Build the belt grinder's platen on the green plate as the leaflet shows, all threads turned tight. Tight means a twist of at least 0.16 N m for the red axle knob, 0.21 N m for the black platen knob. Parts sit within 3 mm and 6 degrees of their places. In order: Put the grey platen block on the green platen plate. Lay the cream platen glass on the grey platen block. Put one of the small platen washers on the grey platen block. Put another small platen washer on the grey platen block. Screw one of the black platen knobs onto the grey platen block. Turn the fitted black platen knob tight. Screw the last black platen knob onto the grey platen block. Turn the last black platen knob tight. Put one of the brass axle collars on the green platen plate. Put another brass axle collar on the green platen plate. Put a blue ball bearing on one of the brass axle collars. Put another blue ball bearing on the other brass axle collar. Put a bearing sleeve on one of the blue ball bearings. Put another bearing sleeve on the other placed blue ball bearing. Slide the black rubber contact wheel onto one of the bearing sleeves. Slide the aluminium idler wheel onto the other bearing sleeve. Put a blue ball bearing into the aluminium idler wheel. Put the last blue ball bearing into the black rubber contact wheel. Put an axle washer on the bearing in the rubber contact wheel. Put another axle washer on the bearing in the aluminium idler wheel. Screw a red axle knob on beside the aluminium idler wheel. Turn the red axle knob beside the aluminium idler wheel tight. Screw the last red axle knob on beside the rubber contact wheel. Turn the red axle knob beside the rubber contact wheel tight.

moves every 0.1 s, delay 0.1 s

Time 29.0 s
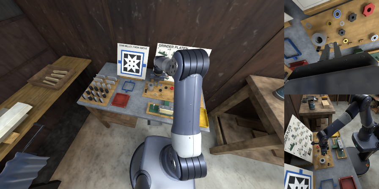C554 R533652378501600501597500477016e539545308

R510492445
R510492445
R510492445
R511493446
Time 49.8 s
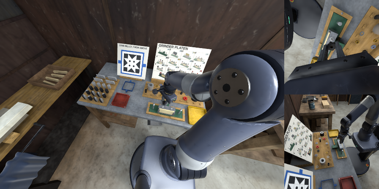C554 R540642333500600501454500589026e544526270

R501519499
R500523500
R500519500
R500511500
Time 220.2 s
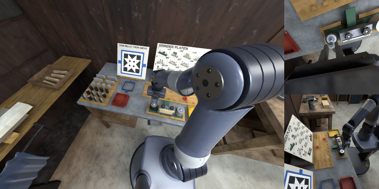C554 R524643338501600500597499477022e539528277

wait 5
R500500500
hold
hold
hold
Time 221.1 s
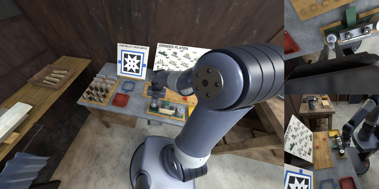C554 R524644338501600500597499477022e539528277

R501506500
R501512500
R501517500
R501519500
R501515499
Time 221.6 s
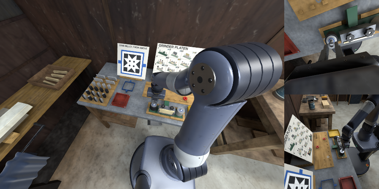C554 R524649338501600500597499477022e538529280

R501509499
R500504499501500500500
hold
R501499500
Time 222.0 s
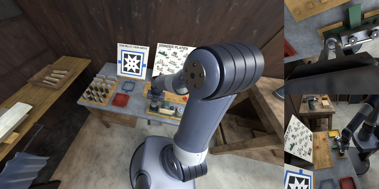C554 R524653337501600500597499477022e537530284

R501499500
R501500500
R500503500
R500506500
R501507500
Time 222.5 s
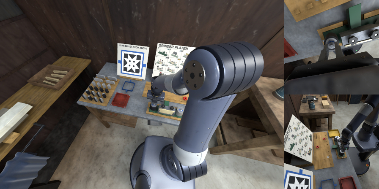C554 R524654338501600500597499477022e537531285

R501507500500500500510
R501504500500500500508
hold
hold
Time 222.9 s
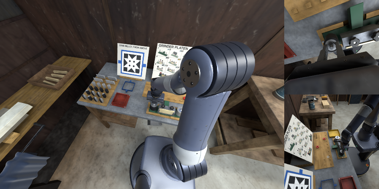C554 R524657338501600500597499477032e536532286

R500499499
R500492499
R501484500
R502477504
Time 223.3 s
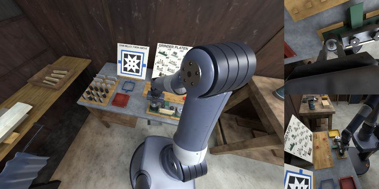C554 R524654338501600501597499477030e537530284

R503477510
R505487522
R507500532
R509512541
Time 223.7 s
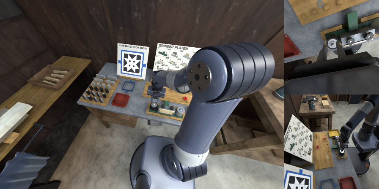C554 R525647343501600501597500477030e538530283

R509519544
R509525545
R509526542
R508523534
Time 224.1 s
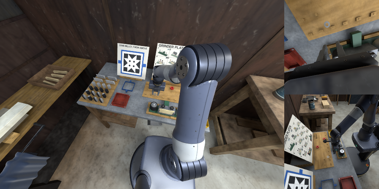C554 R530656364501600500597499477030e538542304

R505516524
R503509513
R501503505
R501500501
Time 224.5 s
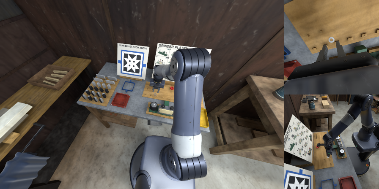C554 R531663373501600500597499477030e538547311

hold
hold
R500499499
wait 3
R501505500
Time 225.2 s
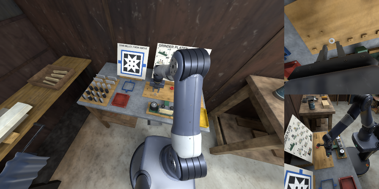C554 R531663374501600500597499477030e538547311

R501511500
R501518500
R501521500
R501518500
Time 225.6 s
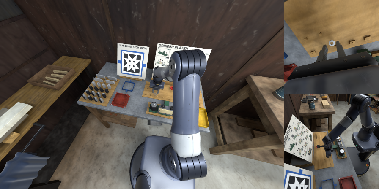C554 R532670374501600500597499477030e538551315

R500511499
R500505499
hold
hold
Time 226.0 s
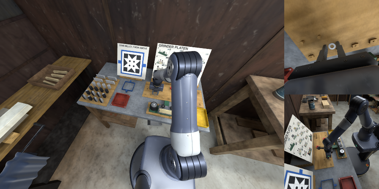C554 R532674374501600500597499477030e537553316

R501500499500500500483
hold
hold
hold
R501496499
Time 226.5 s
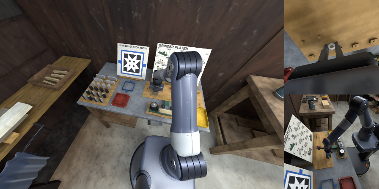C554 R532674374501600500597500477023e538553316

R501488499
R503479497
R507474491
R515474483
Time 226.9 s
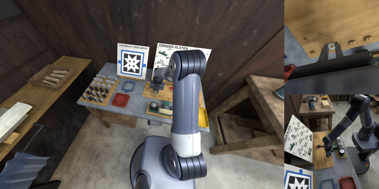C554 R532667373501600500597499477023e538550314

R523479474
R529483467
R531484464
R532484463
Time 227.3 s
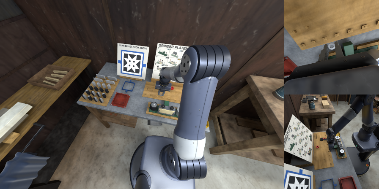C554 R543659361501600501597500477023e543541303

R533484462
R534483462
R533483462
R532484463
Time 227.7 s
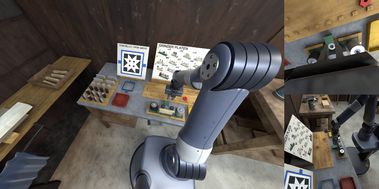C554 R559651343500600501597500477023e550531285

R533484462
R529486467
R522489474
R515493484
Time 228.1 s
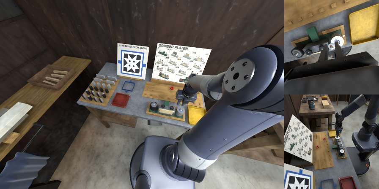C554 R570645330500600501597500477023e552527274

R508496492
R503498497
hold
hold
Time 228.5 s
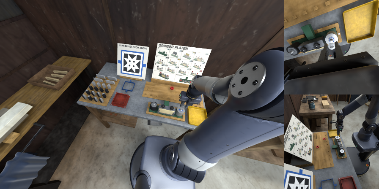C554 R573644327501600500597499477023e552526269

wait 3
R500506501
R500513501
R500517500500500501500
R501519499
R501515499
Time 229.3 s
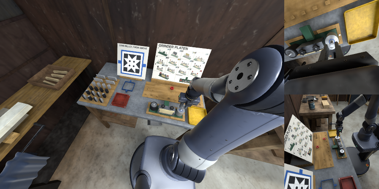C554 R573649327500600500597500477023e554528275

R500510500
hold
hold
hold
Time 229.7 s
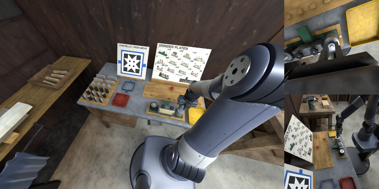C554 R573653327500600500597500477023e555528277

R500504500
R500507500
R501508500
R501506500500500500510
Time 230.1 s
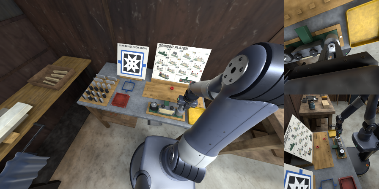C554 R573655327500600500597500477023e555529279

R500504500500500500508
hold
hold
R500499499
R500492499
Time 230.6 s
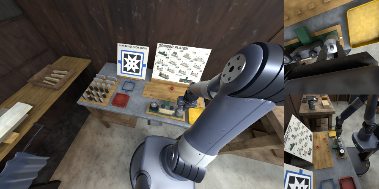C554 R573657327500600500597500477031e556529280

R501483500500500500511
R503477504500501500500
R507477510500502500500
R514487521500503500500
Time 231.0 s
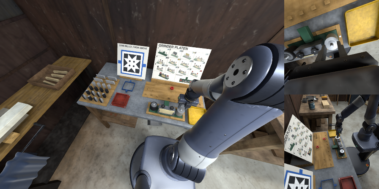C554 R574649329500600500597500476042e554527275

R521501531500504500500
R525512538500505500500
R527518541500506500500
R527524541501506500500
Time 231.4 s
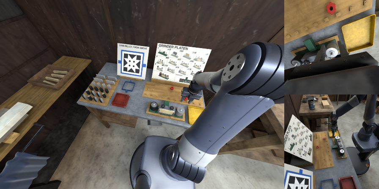C554 R582649340500600500596500471042e559531284

R525526537501505500500
R520523531500504500500
R515518523501503499500
R509511513501502499500
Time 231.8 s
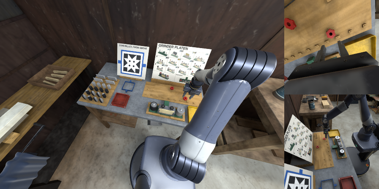C554 R593660357500600500593500463042e568543301

R504504505
hold
hold
hold
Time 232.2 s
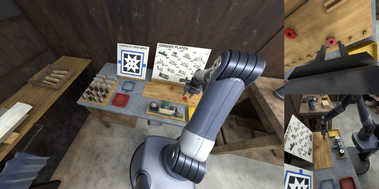C554 R595663361500600500592500461042e570546304

hold
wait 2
R500510500
R500520500
R500521500
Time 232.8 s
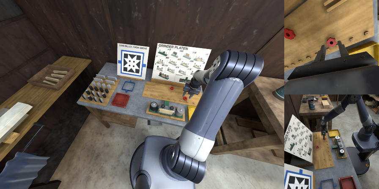C554 R595667361500600500592500461042e570548307

R499516499
R499509499
hold
hold
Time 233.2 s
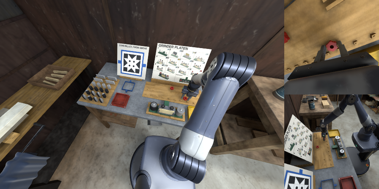C554 R595672361500600500592500461042e571550309

R500499499500500500486
hold
hold
hold
R501498500
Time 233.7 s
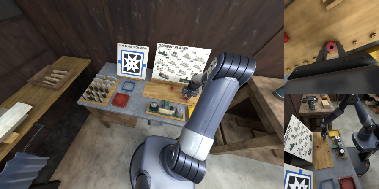C554 R595672361500600500592500461033e571551309

R501491500500500500493
R499483498500499500504
R495474492500497500500
R491469485500495500500
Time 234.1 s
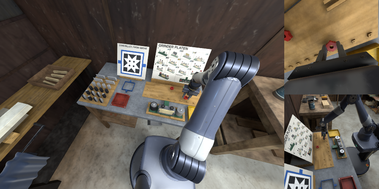C554 R595667360500600500593500463033e571549307

R485470475500491500500
R478472465500488500500
R476474461500487500500
R475473459500486501500
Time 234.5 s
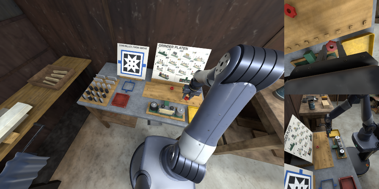C554 R587654348501600501597499477033e564538295

R475473459499485501500
R475474461499486500500
R479478467499488500500
R485483475499491500500
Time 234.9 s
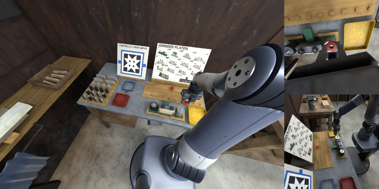C554 R575642330501600501600499500033e553526271

R492490486500495500500
R497496494500498501500
R499499498
hold
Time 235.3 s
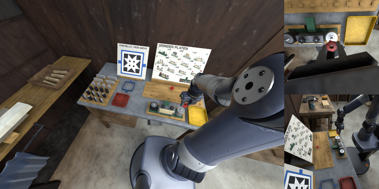C554 R573639326500600500600500505033e551525266

hold
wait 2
R501508500
R501516500
R500523500
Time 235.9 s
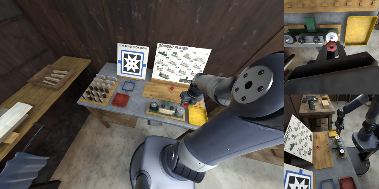C554 R573642326500600500600500505033e552526269

R500525499
R500520499
R501511500
R500505500
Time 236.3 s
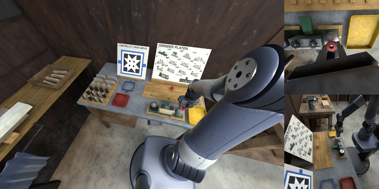C554 R573651326500600500600500505033e554527274

R500501499
hold
hold
R500502500
R500505500500504500500
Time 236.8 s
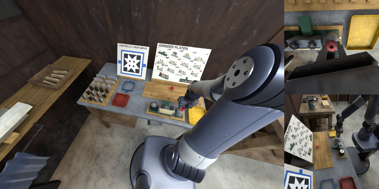C554 R573652326500600500600500505033e555528276

R500504500500521500500
R500501500500540500500
R500501500500549500500
R500501500500551500500
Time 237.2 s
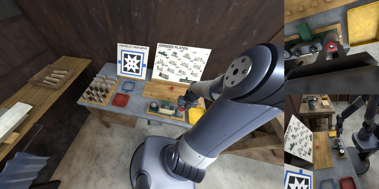C554 R573653326500600500593500464033e555528277

R501501500500551500500
R501501500500552500500
R501501500500551500500
R501501500500552500500
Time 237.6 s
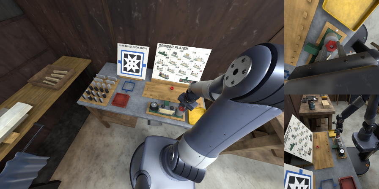C554 R573653326500600500550500414033e555528277

R501501500500551500500
R501501500500551500500
R501501499500552500500
R501501499500551500500
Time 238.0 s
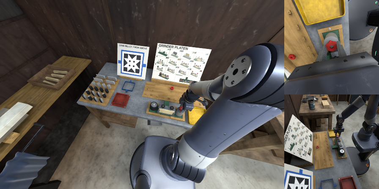C554 R573653326500600500475501403033e555528277

R501501499500552500500
R501501499500551500500
R500501499500550500500
R500501499500549500500
